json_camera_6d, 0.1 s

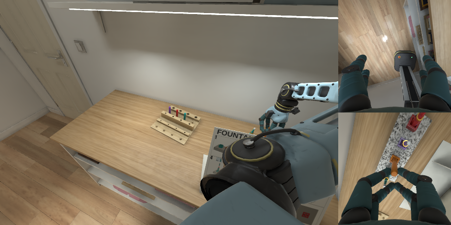R 486 83 649, 0 75 66, 10 66 -74, 9, tips 18 -13 130, 19 12 131, -19 6 130, -19 -6 130. L -477 167 255, 0 75 66, 70 -47 54, 112, tips 19 66 131, 19 -66 131, -19 -66 131, -19 66 131. Base. Head -46 41. Camera 634, 0 -75 -66
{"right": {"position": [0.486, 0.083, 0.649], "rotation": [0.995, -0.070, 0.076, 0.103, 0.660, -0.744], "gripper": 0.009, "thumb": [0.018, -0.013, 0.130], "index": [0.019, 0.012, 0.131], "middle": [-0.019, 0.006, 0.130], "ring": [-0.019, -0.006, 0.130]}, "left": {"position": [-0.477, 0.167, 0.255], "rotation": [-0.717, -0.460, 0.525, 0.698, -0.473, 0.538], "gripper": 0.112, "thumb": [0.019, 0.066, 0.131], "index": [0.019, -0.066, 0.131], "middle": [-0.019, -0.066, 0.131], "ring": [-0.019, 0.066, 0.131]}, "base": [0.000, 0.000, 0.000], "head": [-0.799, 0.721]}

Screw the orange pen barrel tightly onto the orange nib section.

{"right": {"position": [0.486, 0.083, 0.653], "rotation": [0.998, 0.044, -0.054, -0.069, 0.661, -0.747], "gripper": 0.000, "thumb": [0.019, 0.010, 0.118], "index": [0.019, -0.021, 0.109], "middle": [-0.019, -0.024, 0.108], "ring": [-0.019, 0.024, 0.108]}, "left": {"position": [-0.477, 0.167, 0.255], "rotation": [-0.717, -0.459, 0.525, 0.697, -0.473, 0.538], "gripper": 0.112, "thumb": [0.019, 0.066, 0.131], "index": [0.019, -0.066, 0.131], "middle": [-0.019, -0.066, 0.131], "ring": [-0.019, 0.066, 0.131]}, "base": [0.000, 0.000, 0.000], "head": [-0.797, 0.721]}
